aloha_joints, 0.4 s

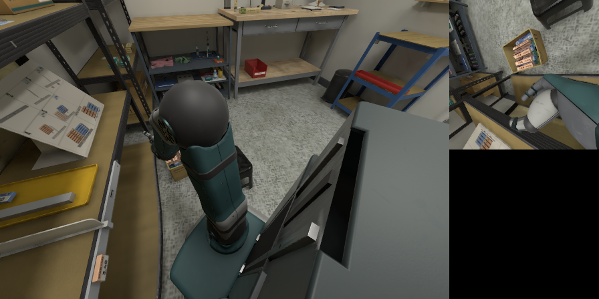R joints 10 5 139 -24 163, 575 -91 638, 100 1 8, 8 -25 -97, 29, tips 15 16 124, 15 77 126, 6 44 74. Torso joints 179. Base. Head -54 49. Camera -13 110 1129, 39 -53 -75, -81 -59 0
[0.166, 0.093, 2.432, -0.412, 2.851, 0.30, 0.015, 0.016, 0.124, 0.015, 0.077, 0.126, 0.006, 0.044, 0.074, 0.179, 0.000, 0.000, 0.000, -0.939, 0.849]

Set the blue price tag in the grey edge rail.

[0.170, 0.092, 2.431, -0.410, 2.850, 0.30, 0.015, 0.015, 0.124, 0.014, 0.077, 0.126, 0.006, 0.043, 0.074, 0.179, 0.016, 0.000, 0.018, -0.936, 0.848]
